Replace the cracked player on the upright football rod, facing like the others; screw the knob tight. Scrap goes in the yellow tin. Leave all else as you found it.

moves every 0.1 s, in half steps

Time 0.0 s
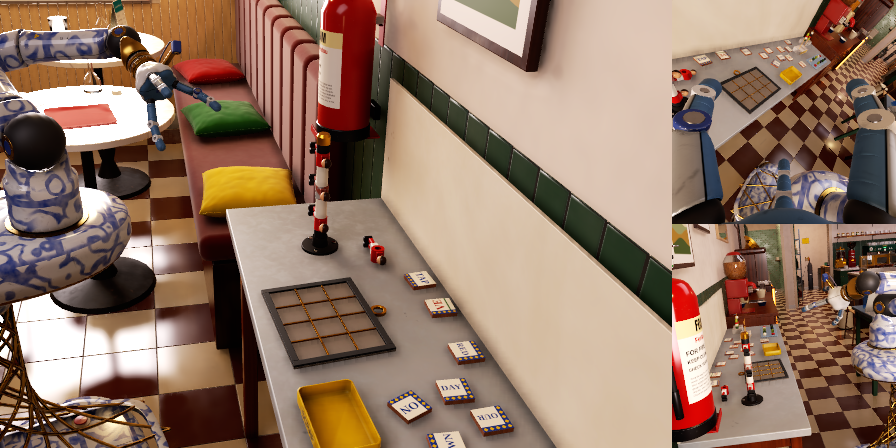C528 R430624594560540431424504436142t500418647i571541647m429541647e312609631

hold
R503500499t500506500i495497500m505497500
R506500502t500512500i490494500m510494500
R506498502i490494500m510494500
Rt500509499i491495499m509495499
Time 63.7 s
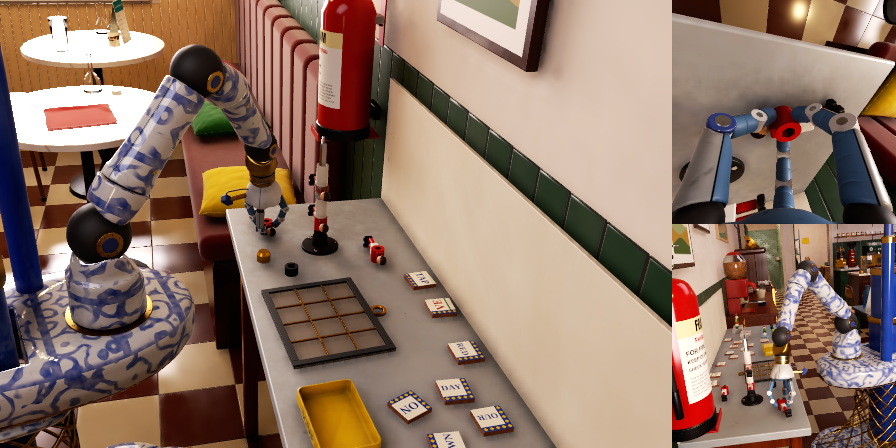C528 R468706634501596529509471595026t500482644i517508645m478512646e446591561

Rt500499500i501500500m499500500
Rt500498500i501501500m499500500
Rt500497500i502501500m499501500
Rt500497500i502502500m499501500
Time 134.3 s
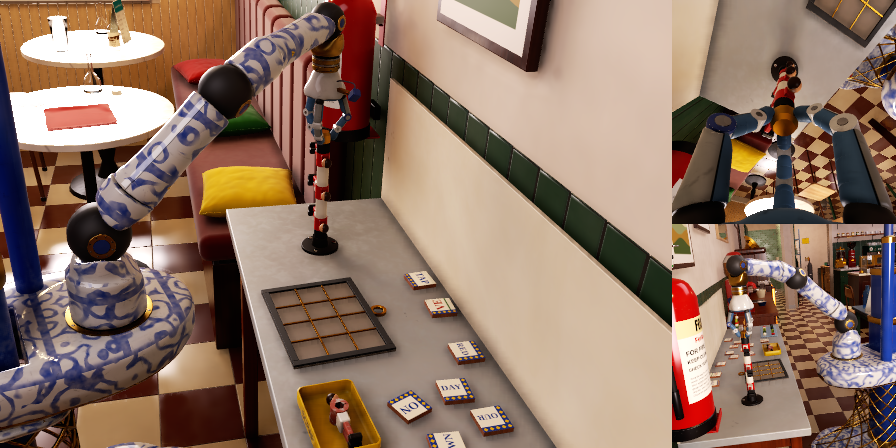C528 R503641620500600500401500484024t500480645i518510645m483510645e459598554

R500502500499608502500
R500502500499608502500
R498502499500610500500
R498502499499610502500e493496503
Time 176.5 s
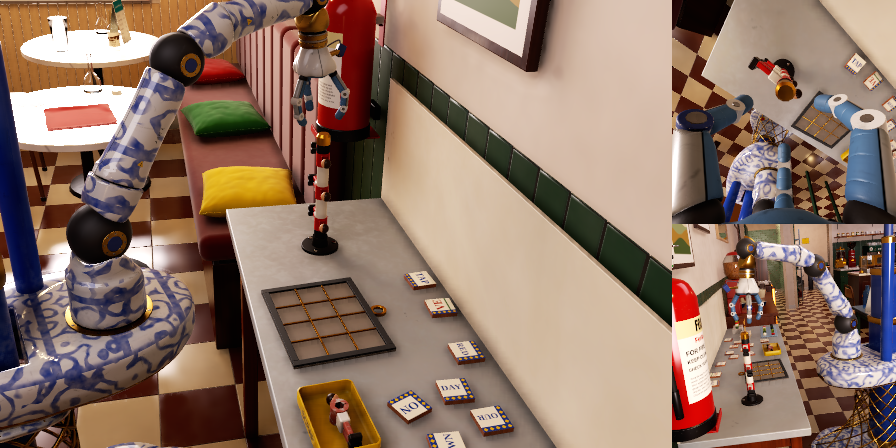C528 R498626615509599506539502408079t500453647i541523647m459524646e437585559

R460472460513474477500m499500500
R459472462513474477500
R460472463512474479500
R462474464512476479500
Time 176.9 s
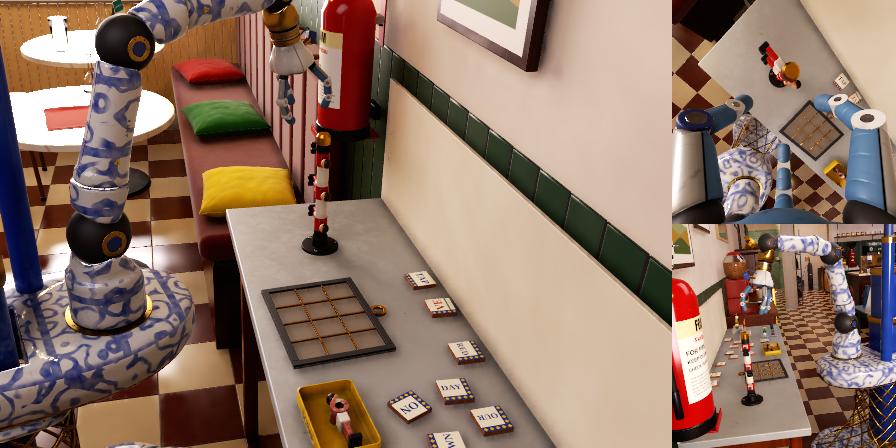C528 R490620607523595519556503417079t500452647i541523647m459524646e420575542

R465478466511478481500
R472482471509482484500
R482486480507488490500
R491494492502494497500
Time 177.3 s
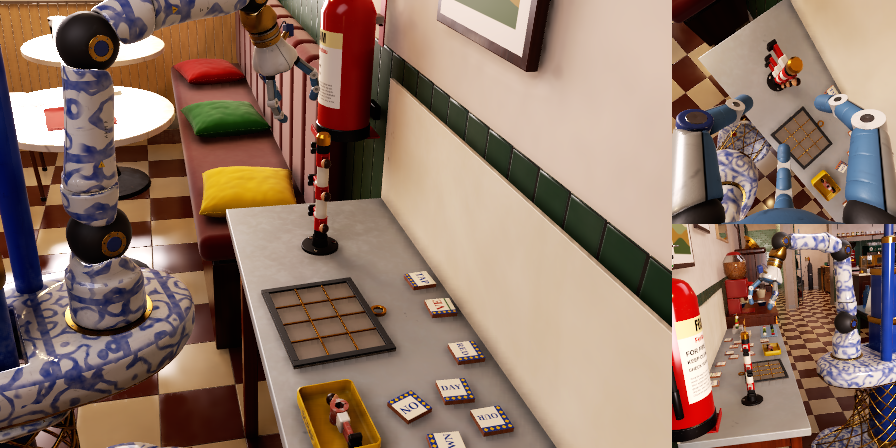C528 R485617602530591528566501425079t500452647i541523647m459524646e408572530

hold
hold
R500500500500500500500
hold
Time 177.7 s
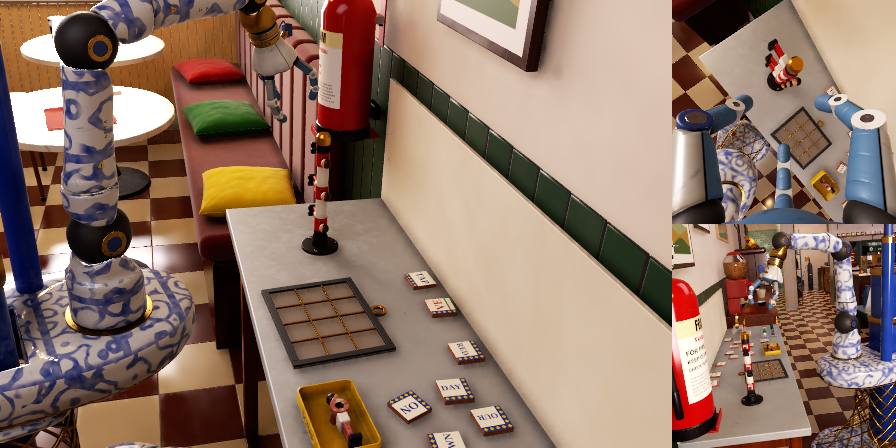C528 R485617602530591528566501425079t500452647i541523647m459524646e408572530

hold
hold
hold
hold
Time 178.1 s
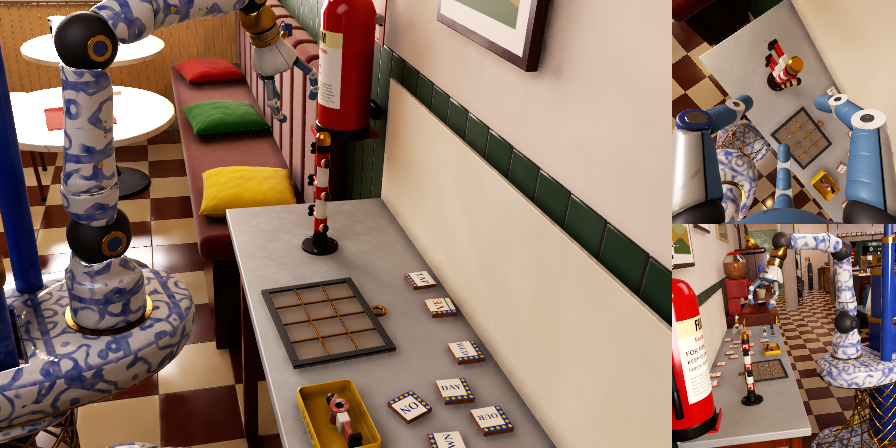C528 R485617602530591528566501425079t500452647i541523647m459524646e408572530

done
